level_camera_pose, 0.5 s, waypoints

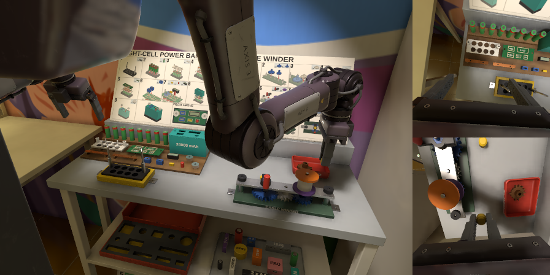R 328 348 598, 1 100 0, 23 -1 97, 19. L -380 273 730, 6 94 34, 98 0 -19, 110. Base. Camera 457, 0 43 90, 100 -1 0
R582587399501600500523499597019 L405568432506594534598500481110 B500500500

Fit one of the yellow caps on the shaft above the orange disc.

R566584387500600500523500597000 L405568432507594534598500481110
